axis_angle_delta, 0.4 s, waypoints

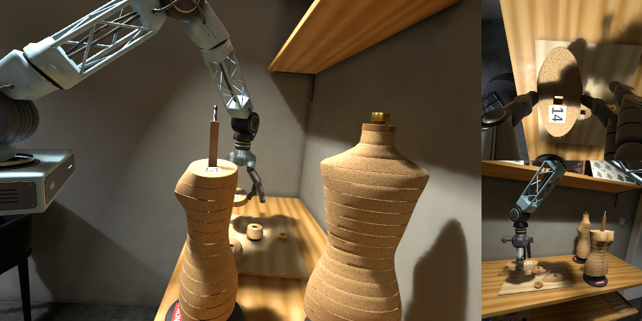R 726 156 145, -3 1 -100, 90 -43 -3, 76, tips 0 -54 176, 30 94 176, 0 45 178, -30 95 176. Camera 329 -734 449, 40 90 -17, 92 -40 7

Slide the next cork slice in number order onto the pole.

position: -3.3 -5.1 9.0; rotation: -0.08 0.85 0.53 0.9; gripper: 6.2; thumb: 0.0 3.0 -0.5; index: 0.0 0.1 0.0; middle: 0.0 -4.3 -1.3; ring: 0.0 0.1 -0.1
